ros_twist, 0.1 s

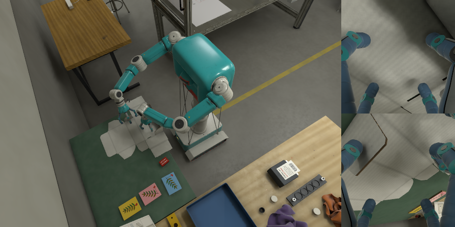R 596 -51 89, 0 49 -87, 2 87 49, 104, tips 0 -61 123, 56 0 123, 0 56 123, -56 0 123. L 488 40 28, 0 0 -100, -100 1 0, 86, tips 0 51 123, 51 0 123, 0 -48 123, -50 0 123. Base. Camera 593 815 1396, -18 -48 -86, -87 49 -9

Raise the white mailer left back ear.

right_twist: {linear: {x: -0.024, y: -0.065, z: 0.066}, angular: {x: -0.27, y: 0.12, z: -0.40}}
right_gripper: {position: 0.101}
right_thumb: {thumb_x: 0.000, thumb_y: 0.000, thumb_z: 0.000}
right_index: {index_x: 0.000, index_y: 0.000, index_z: 0.000}
right_middle: {middle_x: 0.000, middle_y: 0.000, middle_z: 0.000}
right_ring: {ring_x: 0.000, ring_y: 0.000, ring_z: 0.000}
left_twist: {linear: {x: 0.011, y: 0.003, z: 0.148}, angular: {x: 0.00, y: 0.00, z: 0.00}}
left_gripper: {position: 0.082}
left_thumb: {thumb_x: 0.000, thumb_y: -0.046, thumb_z: -0.007}
left_index: {index_x: -0.068, index_y: 0.000, index_z: -0.005}
left_middle: {middle_x: 0.000, middle_y: 0.096, middle_z: -0.009}
left_ring: {ring_x: 0.080, ring_y: 0.000, ring_z: -0.011}
cmd_vel: {linear: {x: 0.000, y: 0.000}, angular: {z: 0.00}}
